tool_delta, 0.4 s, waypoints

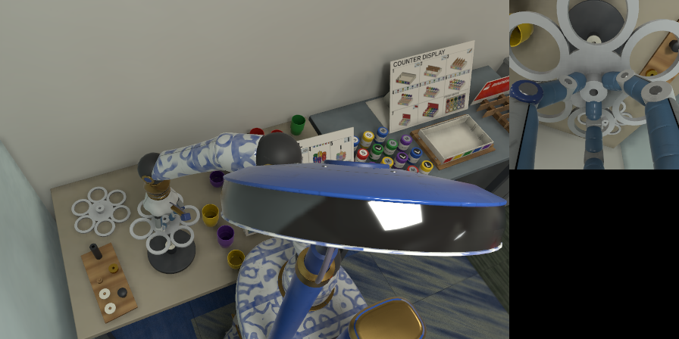R -180 1070 567, 0 100 0, -92 0 -39, 20, tips 0 -18 146, 15 9 146, -17 9 146. Base. Camera 1298, 6 82 57, 100 -7 0

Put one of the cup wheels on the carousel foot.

R499500521500500500486t500507497i490495495m511494495 B500500500
